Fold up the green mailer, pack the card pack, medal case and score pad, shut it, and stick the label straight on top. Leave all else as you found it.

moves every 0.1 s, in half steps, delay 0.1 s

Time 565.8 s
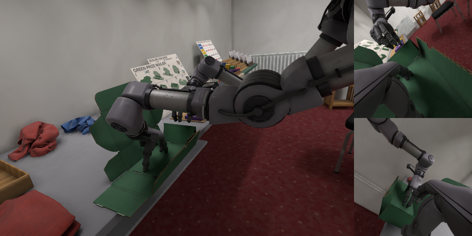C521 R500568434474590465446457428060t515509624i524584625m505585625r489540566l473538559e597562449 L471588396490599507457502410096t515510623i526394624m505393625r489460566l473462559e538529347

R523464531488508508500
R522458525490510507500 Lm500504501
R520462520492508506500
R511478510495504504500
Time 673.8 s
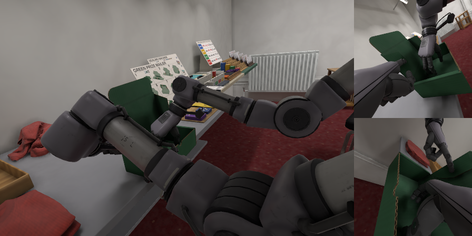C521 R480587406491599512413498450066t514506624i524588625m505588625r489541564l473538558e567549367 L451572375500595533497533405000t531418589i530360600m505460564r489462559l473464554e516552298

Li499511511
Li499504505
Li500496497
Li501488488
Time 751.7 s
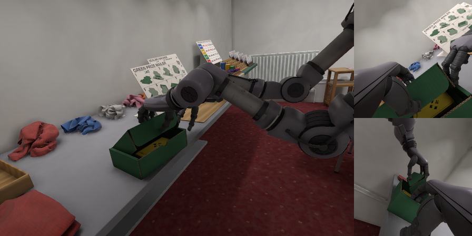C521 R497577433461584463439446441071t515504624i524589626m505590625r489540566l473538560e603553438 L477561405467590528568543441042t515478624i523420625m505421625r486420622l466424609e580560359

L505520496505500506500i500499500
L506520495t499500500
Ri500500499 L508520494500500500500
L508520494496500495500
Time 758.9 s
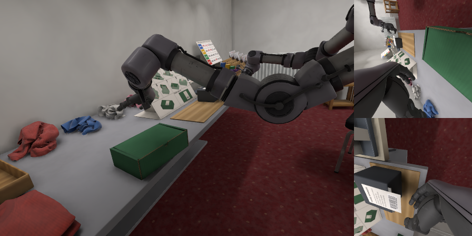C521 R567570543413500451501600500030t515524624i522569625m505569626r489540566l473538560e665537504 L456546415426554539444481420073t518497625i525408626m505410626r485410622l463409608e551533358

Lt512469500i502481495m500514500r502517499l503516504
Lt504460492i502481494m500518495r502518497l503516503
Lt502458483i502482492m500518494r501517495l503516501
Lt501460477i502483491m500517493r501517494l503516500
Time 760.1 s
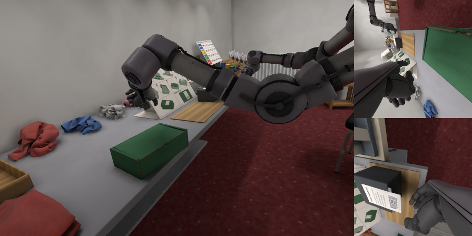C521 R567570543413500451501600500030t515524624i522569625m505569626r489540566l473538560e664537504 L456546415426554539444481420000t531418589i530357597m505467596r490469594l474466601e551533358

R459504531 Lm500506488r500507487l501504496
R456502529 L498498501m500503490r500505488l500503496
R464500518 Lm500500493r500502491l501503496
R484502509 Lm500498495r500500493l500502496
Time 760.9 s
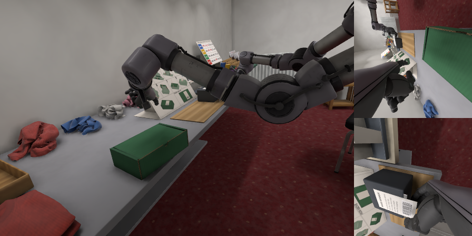C521 R558571549413500451500600500030t515524624i522569625m505569626r489540566l473538560e648536503 L456546415426554539444481420000t531418589i530357597m505470575r490474572l476473590e551534358

Rt500505500i500496500m500494500 Lm500497496r500497495l500501496
Lm500497496r500497496l500501496
Rt500505500i500496500m500494500 Lm500497496r500497496l500501495
Rt500504500i500496500m500494500 Lm500497496r500497496l500501495
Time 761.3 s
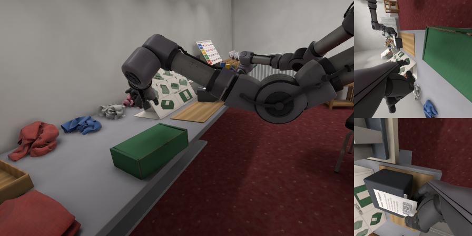C521 R558571549413500451500600500020t515529624i522565625m505563626r489540566l473538560e648536503 L456546415426554539444481420000t531418589i530357597m505465570r490470566l476475584e551533358

Rt500504500i500496500m500494500 Lm500497496r500497496l500501495
Rt500504500i500495500m500494499 Lm500496496r500496496l500500495
Rt500504500i500495500m500494499 Lm500496497r500496497l500500495
Rt500504500i500495500m500494500 Lr500496497l500500496
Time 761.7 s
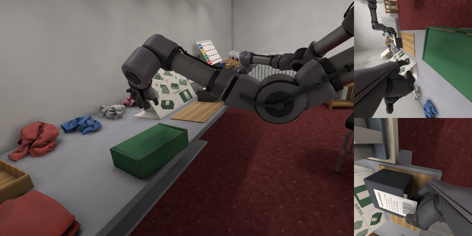C521 R558571549413500451500600500009t515534624i522560625m505555625r489540566l473538560e648536503 L456546415426554539444481420000t531418589i530357597m505461565r489465561l476475578e551533358

Rt500504500i500495500 Lm500499499r500497498l500500495
Rt500504500i500495500m500497500 Ll500499495
Rt500505500i500495500 Ll500499496
Rt500505500i500495500 Ll500499496
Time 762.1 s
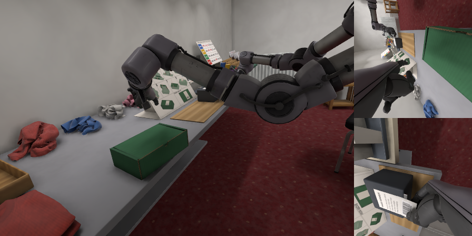C521 R558571549413500451500600500000t515538625i521553626m505551626r489540566l473538560e648536503 L456546415426554539444481420000t531418589i530357597m505460564r489462559l476474571e551533358

Rt500504499i500498499m500498499 Ll500499496
Rt501511496i500495498m500494497r500500498l500500498 Ll500499496
Rt502518492i499492496m500490495r500500497 Ll500498496
Rt502520491i499490495m500489494l500500497 Ll500498496
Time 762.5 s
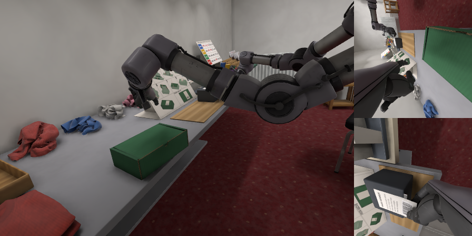C521 R558571549413500451500600500000t515540624i521551625m505550625r489540564l473538558e648536503 L456546415426554539444481420000t531418589i530357597m505460564r489462559l475473566e551533358

Rt502520491m500489494r500500497 Ll499498496
Ri499491496r500500497l500500498 Ll499498496
Rl500500498 Ll499498496
R501498502r500500497l500500498 Ll499497497
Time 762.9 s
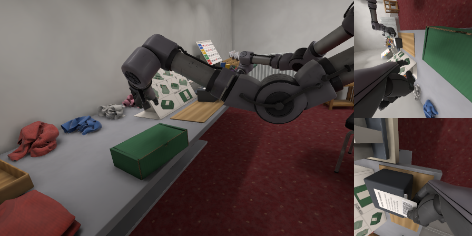C521 R558571549413500451500600500000t515541624i521551624m505550625r489540561l473538555e648536503 L456546415426554539444481420000t531418589i530357597m505460564r489462559l475470561e551533358

R504488498 Ll499497497
R507478497r500501497l500501498 Ll499497497
R513468494t502519492i499488495m500489494l500501498 Ll499497497
R516466493 Ll499497497
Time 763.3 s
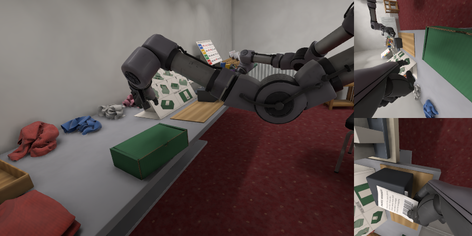C521 R559567548413500451500600500000t515542623i521553625m505550625r488541557l473539553e651536504 L456546415426554539444481420000t531418589i530357597m505460564r489462559l474466557e551533358

R517466490t502518493i499487495m500490495r500501499l500501498 L500500500498500501500
R519466489
R531460482
R542458477i499488495r500501499l500501499 Ll500500499
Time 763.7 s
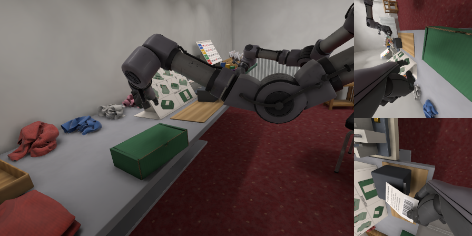C521 R564559546413500451500600500000t515541624i521552625m505549625r488542557l472539551e662534506 L455546415425554539444480420000t531418589i530357597m505460564r489462559l473464555e551533358

R531474482
hold
hold
R497498499
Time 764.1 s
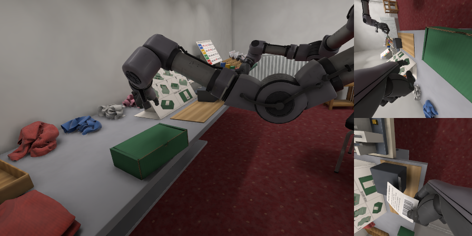C521 R568556543413500451500600500000t515541624i521552625m505549625r488543556l472540550e670530508 L455546415425554539444480420000t531418589i530357597m505460564r489462559l473464554e551533358

hold
R503500501 L503502501
B500505497
B499515493
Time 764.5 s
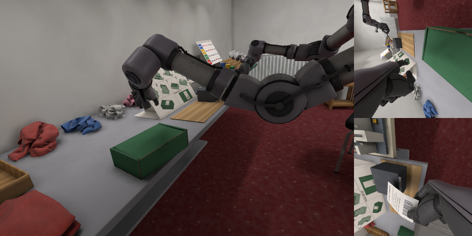C521 R568556543413500451500600500000t515541624i521552625m505549625r488543556l472540550e670530507 L456546415426554539444480420000t531418589i530357597m505460564r489462559l473464554e551533358

B498526487
B498536483
B498546478
B498554474
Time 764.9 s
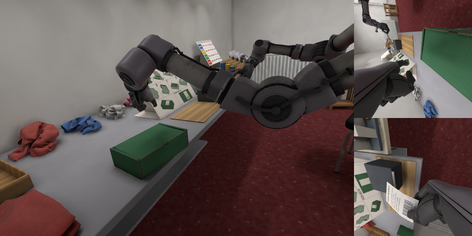C521 R572556533411500455500600500000t515541624i521552625m505549625r488543556l472540550e671530493 L453546411427554543440480423000t531418589i530357597m505460564r489462559l473464554e545533349

B498560471
B498565469
B497568467
B497569466
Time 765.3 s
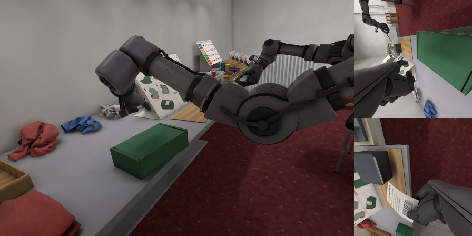C521 R576556515407500464500600500000t515541624i521552625m505549625r488543556l472540550e672530465 L447546403432554549433480428000t531418589i530357597m505460564r489462559l473464554e533533334

B498568467
B498567468
B498564469
B498557472
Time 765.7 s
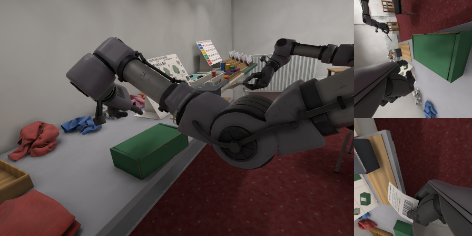C521 R579556492404500474500600500000t515541624i521552625m505549625r488543556l472540550e670530436 L439546395437554556426480436000t531418589i530357597m505460564r489462559l473464554e519533319

B498551475
B498542479
B498533484
B499522489
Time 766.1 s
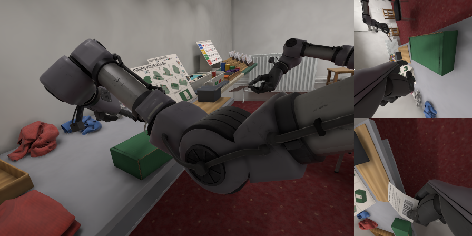C521 R580556481402500479500600500000t515541624i521552625m505549625r488543556l472540550e667530417 L435546391440554559423480440000t531418589i530357597m505460564r489462559l473464554e509533310

B499511494
hold
hold
hold
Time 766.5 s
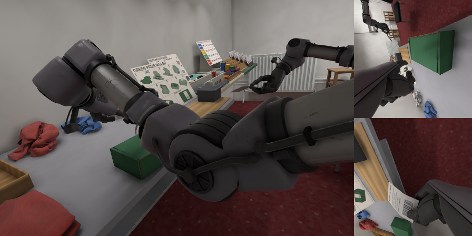C521 R581556480402500480500600500000t515541624i521552625m505549625r488543556l472540550e667530414 L435546392441554560422480441000t531418589i530357597m505460564r489462559l473464554e508533308

hold
hold
hold
R495498498 L496504502
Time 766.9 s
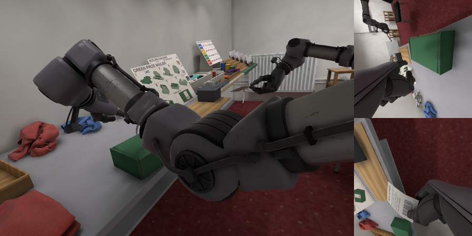C521 R581556479402500480500600500000t515541624i521552625m505549625r488543556l472540550e667530414 L435546391441554560422480441000t531418589i530357597m505460564r489462559l473464554e508533308

R462496480498498495500 L471524504
R427492458496498491500 L446542507
R405490448495498489500 L455532503500498500500
R404488447495496489500
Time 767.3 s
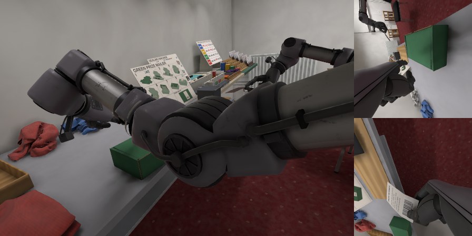C521 R568554472402505478506600497000t515541624i521552625m505549625r488543556l472540550e660536413 L427552392441554560422480440000t531418589i530357597m505460564r489462559l473464554e503526309

R409490449494496487500
R409490449494496487500 L503502501
R405488448495496489500
R404488447495496489500
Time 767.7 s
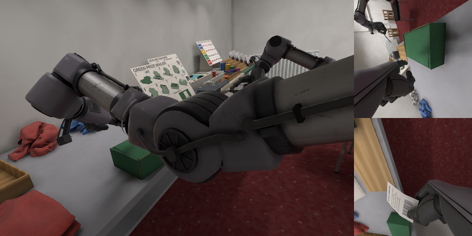C521 R549552461404513475514599494000t515541624i521552625m505549625r488543556l472540550e639545411 L427553392441554559422480440000t531418589i530357597m505460564r489462559l473464554e503526309

R409490449494498487500
R406490448494496487500
R405490448494496487500
R404488447495496489500
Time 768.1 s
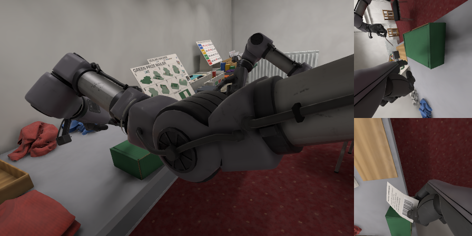C521 R527550449406521472524596490000t515541624i521552625m505549625r488543556l472540550e615548405 L427552392440554559422480440000t531418589i530357597m505460564r489462559l473464554e503526309

R406488446496498486500
R406490448496496486500
R407490450495496489500t502518493i499487494
R406488448495498489500
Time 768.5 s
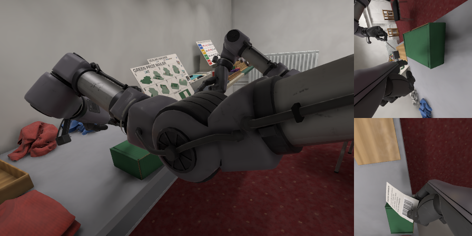C521 R510549439409527469532594488000t515541624i521552625m505549625r488543556l472540550e592543396 L427552392440554559422480440000t531418589i530357597m505460564r489462559l473464554e503526309

R406490448496498486500
R408492447496496486500
R409494444495496489500
R417498441496494491500
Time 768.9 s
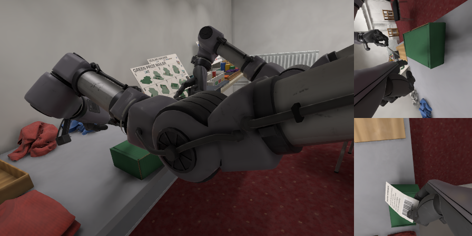C521 R488547426413534464541590485000t515541624i521552625m505549625r488543556l472540550e575532389 L427552392440554559422480440000t531418589i530357597m505460564r489462559l473464554e503526309

R426508432498490496500
R433516425502486499500
R438526420502484499500
R441526428500486500500
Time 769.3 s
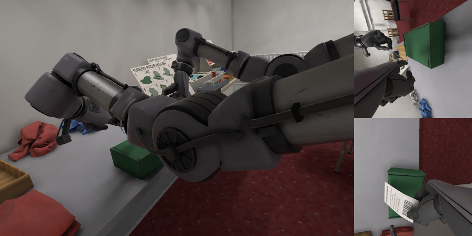C521 R474551409418535455544589490000t515541624i521552625m505549625r488543556l472540550e565524381 L427553392440554559422480440000t531418589i530357597m505460564r489462559l473464554e503526309

R463516455500492500500
hold
hold
R501502502
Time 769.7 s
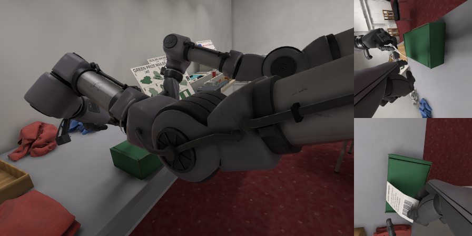C521 R471552406419535454544589491000t515541624i521552625m505549625r488543556l472540550e563521378 L427553392441554559422480440000t531418589i530357597m505460564r489462559l473464554e503526309

hold
hold
R499508498495498498500 L504502505
R501518497491498495500 L509506509
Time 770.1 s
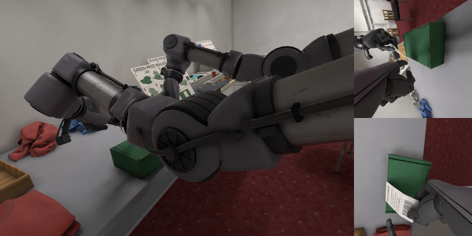C521 R471553405419535453544589490000t515541624i521552625m505549625r488543556l472540550e562520379 L427553392441554559422480440000t531418589i530357597m505460564r489462559l473464554e503526309

R504522498491498495500 L509508511
R505520496494500496500 L509508511
R506520493 L510508508
R507520492 L511508510
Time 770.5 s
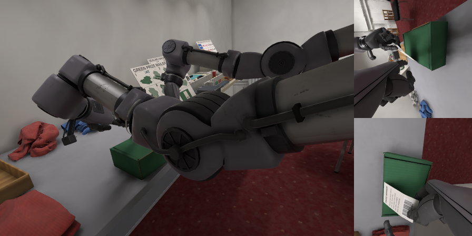C521 R471558404420535451547587486000t515541624i521552625m505549625r488543556l472540550e563519380 L429554395441554559422480440000t531418589i530357597m505460564r489462559l473464554e505527310

R508520494 L511508510
R508518494 L509508511
R507518492 L509508509
R507518492 L509508509
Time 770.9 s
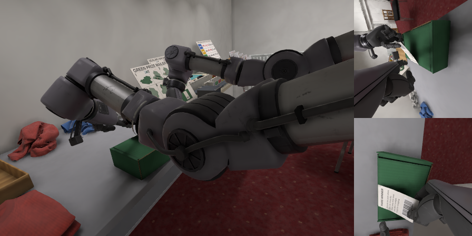C521 R473562403420535451547587486000t515541624i521552625m505549625r488543556l472540550e564524378 L431556397441554559422480440000t531418589i530357597m505460564r489462559l473464554e506528311

R506518493 L511508510
R506516495 L513512514500502500500
R505510496 L524524524
L533536534
